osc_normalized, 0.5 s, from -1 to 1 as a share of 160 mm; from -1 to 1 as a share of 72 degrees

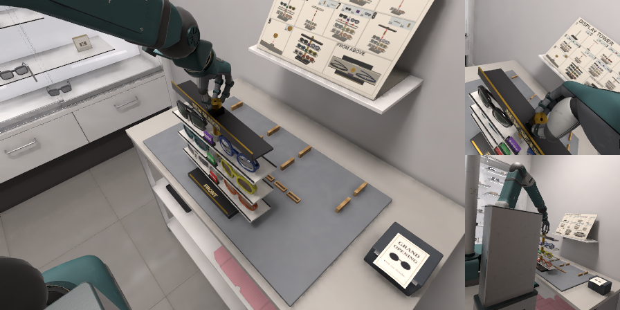R 256 -479 341, 12 2 -99, 18 -98 0, 21, tips 11 26 124, 22 59 125, 5 65 125. Base. Camera -196 -159 712, 54 -44 -71, -66 -75 -3

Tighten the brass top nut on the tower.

[-0.009, -0.002, -0.001, 0.010, -0.132, -0.172, 0.87, 0.014, 0.001, 0.001, 0.000, 0.000, 0.000, -0.001, -0.006, -0.005, 0.000, 0.000, 0.000]
